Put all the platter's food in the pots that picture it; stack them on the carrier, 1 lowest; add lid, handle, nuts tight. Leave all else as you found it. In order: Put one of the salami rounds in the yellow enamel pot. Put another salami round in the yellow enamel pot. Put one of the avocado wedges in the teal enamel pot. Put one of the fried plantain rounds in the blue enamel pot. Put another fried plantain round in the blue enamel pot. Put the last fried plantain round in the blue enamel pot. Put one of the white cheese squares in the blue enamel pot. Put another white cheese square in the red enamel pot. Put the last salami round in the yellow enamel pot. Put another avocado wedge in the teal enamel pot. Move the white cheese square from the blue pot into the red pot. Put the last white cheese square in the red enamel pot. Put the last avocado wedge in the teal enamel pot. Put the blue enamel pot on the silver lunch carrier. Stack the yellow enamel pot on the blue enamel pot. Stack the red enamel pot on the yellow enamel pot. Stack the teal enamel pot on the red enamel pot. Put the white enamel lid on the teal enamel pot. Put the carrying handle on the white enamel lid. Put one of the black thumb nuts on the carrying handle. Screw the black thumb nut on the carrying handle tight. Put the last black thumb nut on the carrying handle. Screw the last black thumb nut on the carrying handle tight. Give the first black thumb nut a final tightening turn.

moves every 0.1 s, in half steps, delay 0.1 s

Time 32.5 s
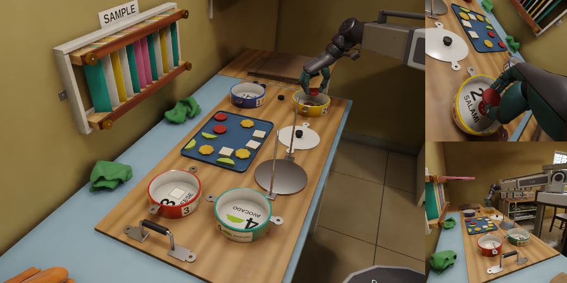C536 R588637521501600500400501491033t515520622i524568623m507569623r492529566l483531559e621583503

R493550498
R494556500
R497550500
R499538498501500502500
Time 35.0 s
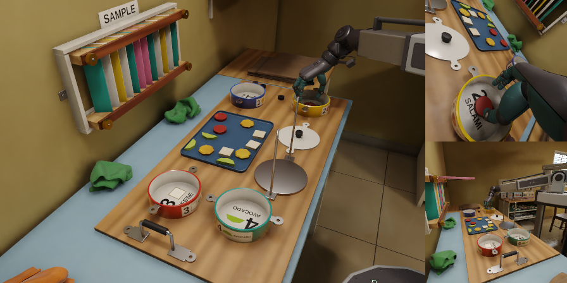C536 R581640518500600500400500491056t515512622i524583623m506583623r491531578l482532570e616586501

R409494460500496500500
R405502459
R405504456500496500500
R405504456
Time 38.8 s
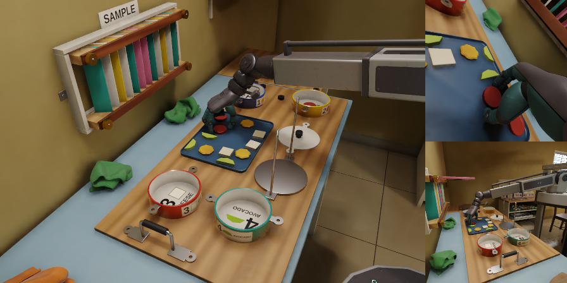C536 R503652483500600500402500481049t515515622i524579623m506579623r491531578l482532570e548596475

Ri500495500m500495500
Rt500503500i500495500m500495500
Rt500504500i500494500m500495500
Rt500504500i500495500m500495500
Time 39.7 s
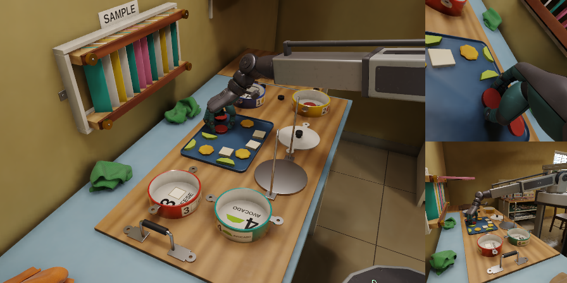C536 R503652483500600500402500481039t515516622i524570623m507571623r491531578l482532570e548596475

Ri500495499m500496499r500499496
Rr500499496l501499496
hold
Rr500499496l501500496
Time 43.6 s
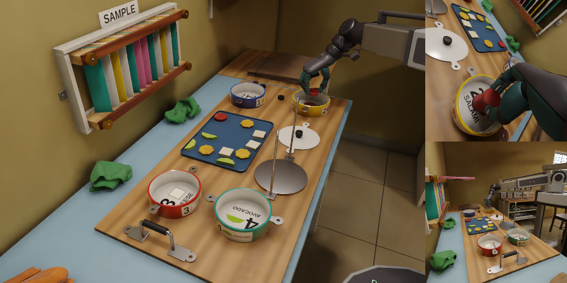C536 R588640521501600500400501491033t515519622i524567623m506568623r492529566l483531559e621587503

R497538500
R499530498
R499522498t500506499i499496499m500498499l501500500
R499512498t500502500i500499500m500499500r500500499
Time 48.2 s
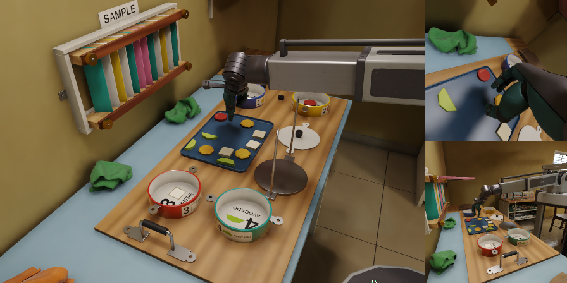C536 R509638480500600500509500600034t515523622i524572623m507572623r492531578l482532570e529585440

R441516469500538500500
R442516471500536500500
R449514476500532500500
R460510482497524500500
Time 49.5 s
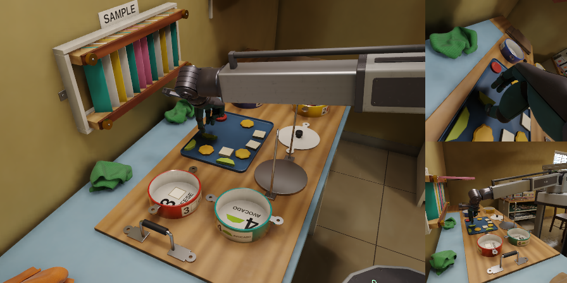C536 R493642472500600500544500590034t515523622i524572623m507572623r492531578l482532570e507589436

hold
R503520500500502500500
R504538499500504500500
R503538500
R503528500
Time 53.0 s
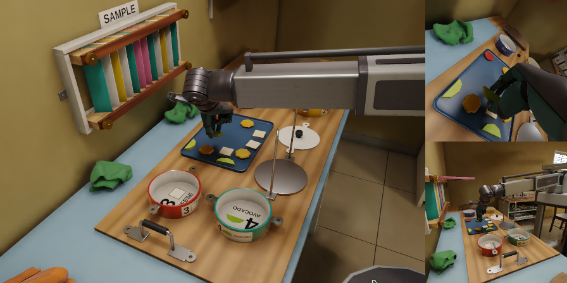C536 R500635449500600500540500592017t515531622i524563623m506563623r492529568l483531561e517581413

R525492395500492500500l501500499
R527498394499492498500r500500497
R527502394499492498500
R527504394499494498500
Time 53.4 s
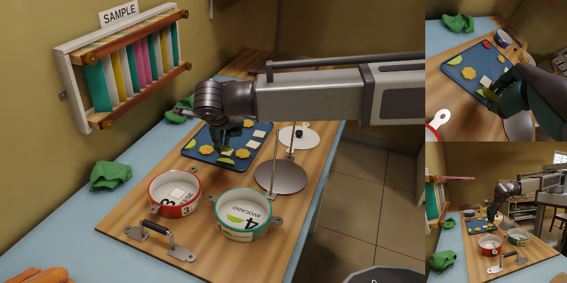C536 R506633426500600501535499594016t515531622i524563623m507563623r492529566l483531559e525580392

R526506397499494498500
R526508397497492500500
R527510394497492500500
R526514397499494498500
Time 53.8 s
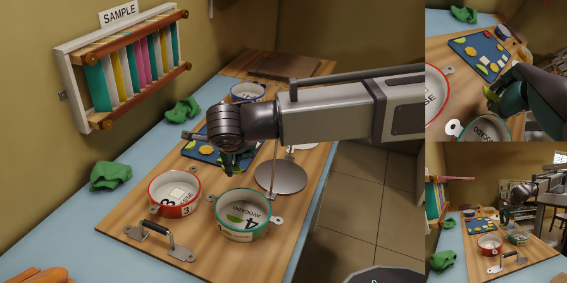C536 R512634403500600501530500596016t515531622i524563623m507563623r492529566l483531559e533581373

R521514412499494498500
R514512434
R506506465497498500500
Rt501507497i499496499
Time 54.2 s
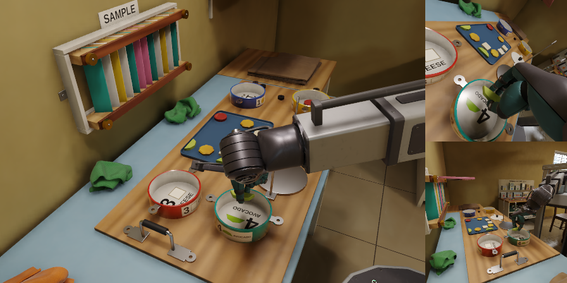C536 R517637386500600501526499597016t515531622i524563623m507563623r492529566l483531559e537583361

Rt501506498l501500501
Rr499500500l501500502
Rm500497499r500500501l501500503
hold
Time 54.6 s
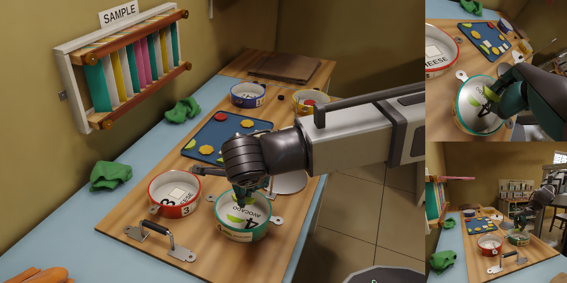C536 R517637385500600500526500597017t515531622i524563623m506563623r492529567l483531559e537583361

R498514501
R500538500
R500552500
R500554503
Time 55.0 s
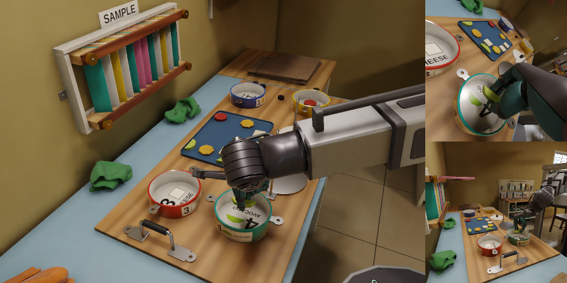C536 R517642385500600500526500597017t515531622i524563623m507563623r492529568l483531561e537588360

R500546503
R498534501
R498520501t500503499i500498500m500498499r499500500l500500501
R498508501t500499500i500499500m499500500r500500499l500500499
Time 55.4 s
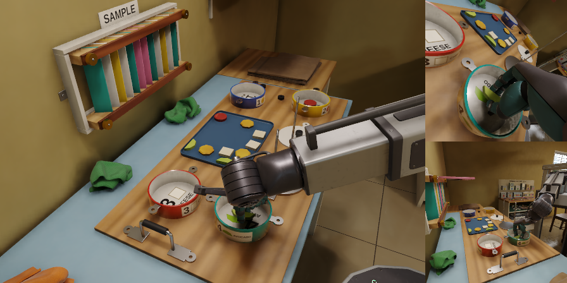C536 R517651385500600500526500597017t515531622i524563623m507563623r492529568l483531561e537595361

Ri500501500m500501500r501500500l501500500
Rr501500500l501500500
Rt500499500i500502500m500501500
Ri500502500m500502500r499500500
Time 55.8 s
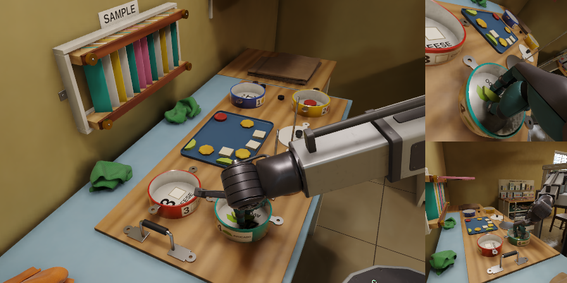C536 R517652385500600500526500597020t515529622i524564623m507564623r493529569l483530561e537595361

Rt500497500i500503500m500503500
Ri500502500r499500501l500500502
Rt500499500r499500503
Rr499502505l500500502
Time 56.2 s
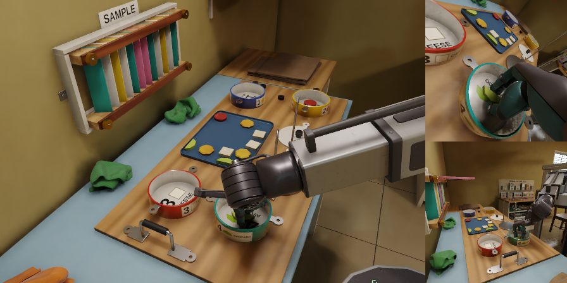C536 R517652385500600500526500597025t515527622i524567623m507567623r492529570l483530561e537595361

Rr499502505l500502507
Rr500501503
Rr500501503l500501503
Rr500500502l500501502
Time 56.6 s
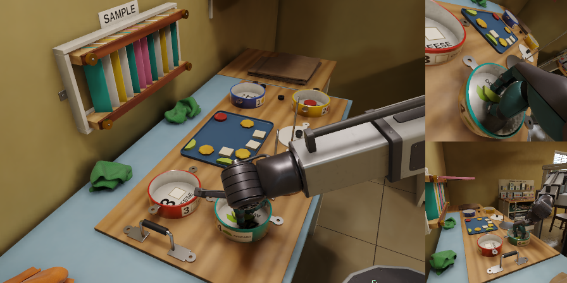C536 R517652385500600500526500597025t515527622i524567623m507567623r491531577l483532567e537595361

Rl500501502
R498484501r500500501l500501502
R500454503l500500502
R493438519500494500500t500498500i500503500m500503500
R481442551500484500500t500495500i500506500m500506500
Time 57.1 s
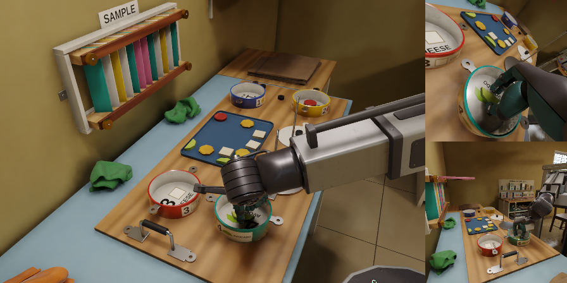C536 R517645386500600500525500597025t515527622i524567623m507567623r491531578l482532569e537588362

R472458580500476500500t500492500i500509500m500509500l500500501
R468474597500470500500t500490500i500511500m500510500
R471486606500468500500t500489500i500511500m500510500
R476490609501466502500
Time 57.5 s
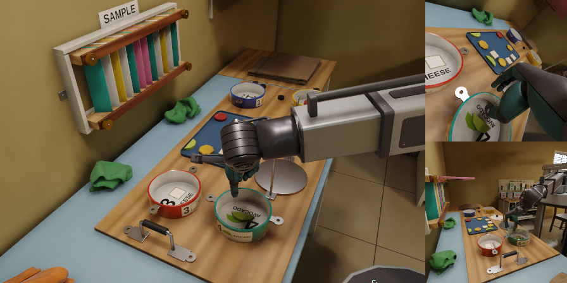C536 R511637403501600499507501600046t515518622i524578623m507578623r491531578l482532570e537582378

R484494612501466502500
R494496612501466502500
R501498611501468502500
R507500611501468502500
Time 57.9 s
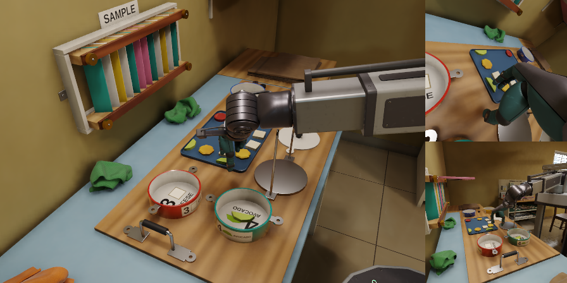C536 R508636427501600499482501598057t515512622i524584623m507583623r491531578l482532570e542581399

R510502611501468502500
R513504611501468502500
R517504610501466502500
R521506609501466502500
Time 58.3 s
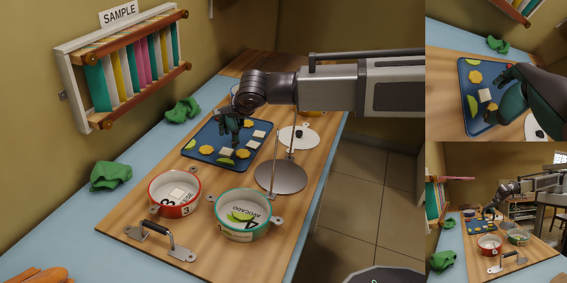C536 R510636447501600499462501592057t515511622i524584623m507583623r491531578l482532570e547581415

R529510608501468502500
R534516606501468502500
R540518600501468502500
R546520598501468502500
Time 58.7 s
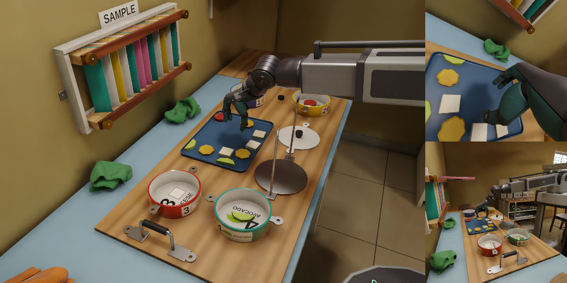C536 R517638473500600499438501578057t515511622i524584623m507583623r491531578l482532570e559584443

R545520588500470500500
R538518570502476499500
R527512546502484499500
R512506519
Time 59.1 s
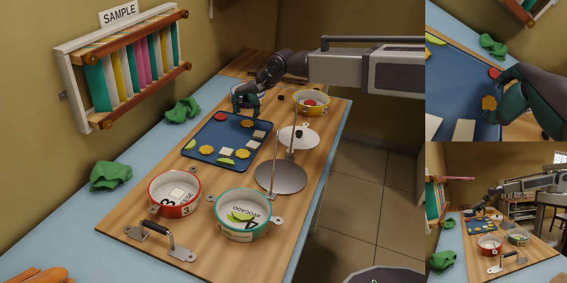C536 R526642490500600500423500564057t515511622i524584623m507583623r491531578l482532570e568587460

hold
hold
hold
hold
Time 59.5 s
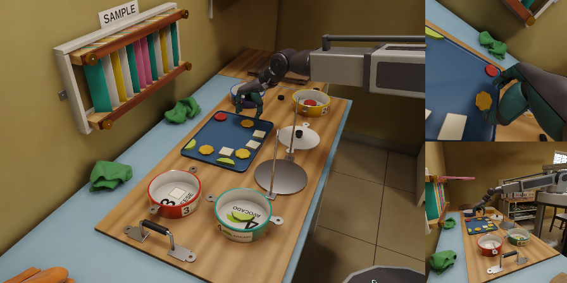C536 R527642492500600500423500563057t515511622i524584623m507583623r491531578l482532570e569587460

hold
hold
R497500500
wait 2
R499500498
R499510498
R499530498500498500500
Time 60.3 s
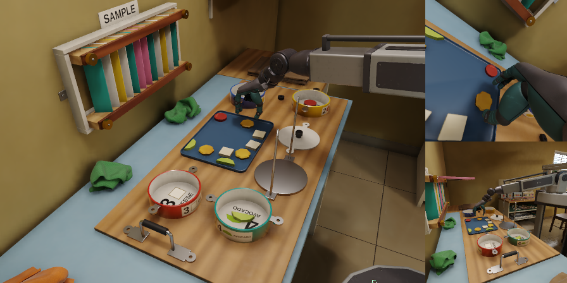C536 R527643491500600500423500563057t515511622i524584623m507583623r491531578l482532570e568588460

R499538498
R499534498
R499526498
R499522498
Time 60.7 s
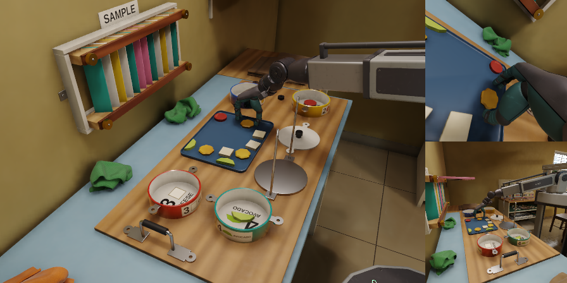C536 R527650491500600500422500563057t515511622i524584623m507583623r491531578l482532570e568594460

R499516498
hold
Rt500503500m500498500
Rt500506500i500498500m500495500
hold
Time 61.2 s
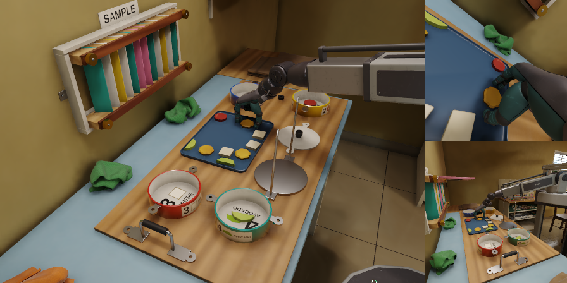C536 R527652491500600500422500563057t515511622i524584623m507583623r491531578l482532570e568595460

Ri500498500m500495500
Ri500498500m500495500
Ri500498500m500495500
Ri500498500m500495500
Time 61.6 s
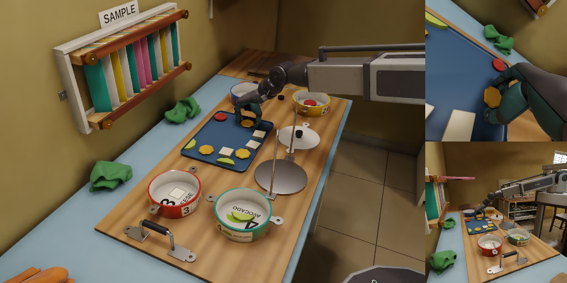C536 R527652491500600500422501563049t514515622i524581623m507577623r491531578l482532570e568595460

Rt501503500i500498500m500495500
Rm500495500
Rt500504500i500498500m500494500
Rt500499500m500499500
Ri500498500
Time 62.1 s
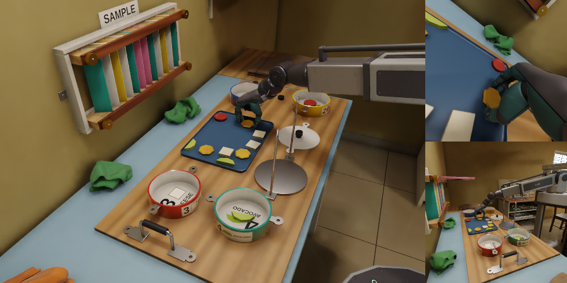C536 R527652491500600500422500563045t515516622i524578623m507573623r491531578l482532570e568595460

Ri500495500
Ri500493500
Ri500492500
Ri500492500
Rt501505499i499497499m500498499
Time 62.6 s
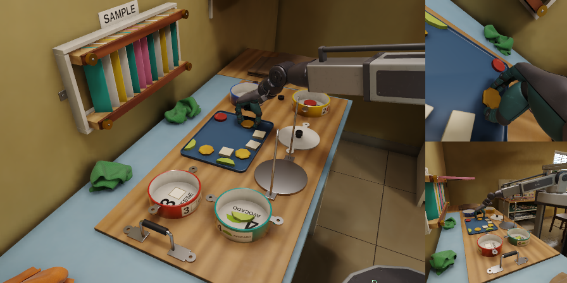C536 R527652491500600500422500563042t515515622i524571624m507573623r491531578l482532570e568595460

Rt501510498i499496499m500495499r500499496l501500498
Rt501512498i499496499l502499496
Rt501512498i499494499r500499496
Rm499496499r500499496l502499496
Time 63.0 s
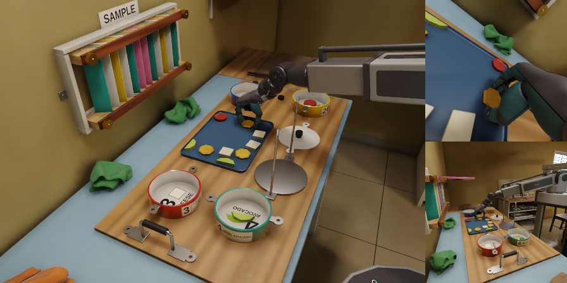C536 R527652491500600500422500563039t515517622i524571623m507571623r491531576l483531567e568595460

Rt501510499r500499496l501499496
hold
R498498501m500496499r500499496l501499496
R498476504
R498450510r500499496
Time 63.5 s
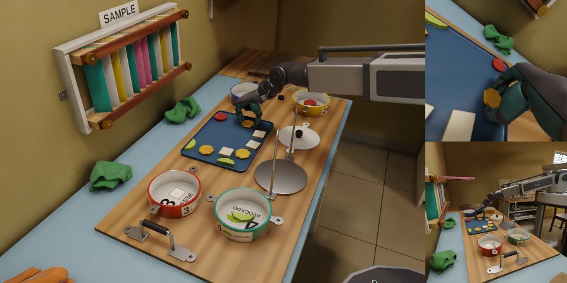C536 R527651491500600500422501563038t515517622i524570623m506571622r492529571l484530561e568594460

R501434531500502500500r500499496l500501499
R503432558500504500500
R505444578500504500500r500500496l500501499
R507458590500504500500
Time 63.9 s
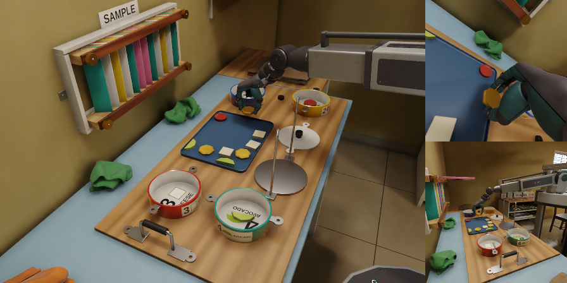C536 R528639498500600500423500564038t514517622i524570623m506571622r492528568l484530559e568585466

R507478598500504500500
R506496601501504502500r500500497l500500499
R508508603503504500500
R507514598502504499500
